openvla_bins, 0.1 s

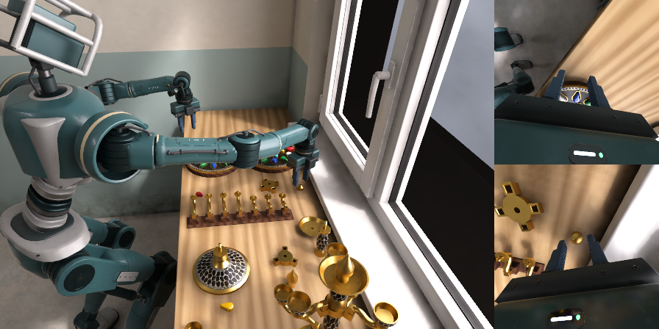R 192 56 1268, -1 82 58, 79 -35 50, 40. L -251 -156 1491, 1 81 58, 83 -33 45, 43. Base. Camera 1505, 0 -82 -57

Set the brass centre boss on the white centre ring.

129 129 128 128 128 128 92 116 120 138 128 124 125 101 128 128 128
